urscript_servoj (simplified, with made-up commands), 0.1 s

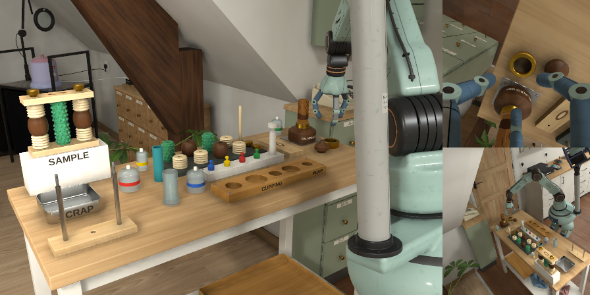R joints 33 26 93 5 44 -120, 459 -306 104, 12 -10 -99, 11 99 -8, 63, tips 0 -40 147, 34 20 146, -34 20 146. Torso joints 256. Base. Camera -492 788 482, 78 -53 -33, -56 -83 -1
servoj([0.5733, 0.4600, 1.6272, 0.0954, 0.7735, -2.0938])
rq_move(141)
set_thumb([0.000, -0.040, 0.147])
set_index([0.034, 0.020, 0.146])
set_middle([-0.034, 0.020, 0.146])
set_torso([0.256])
set_base([0.000, 0.000, 0.0000])

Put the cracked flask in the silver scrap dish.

servoj([0.5638, 0.4202, 1.6427, 0.0785, 0.7522, -1.9123])
rq_move(140)
set_index([0.035, 0.020, 0.146])
set_middle([-0.035, 0.020, 0.146])
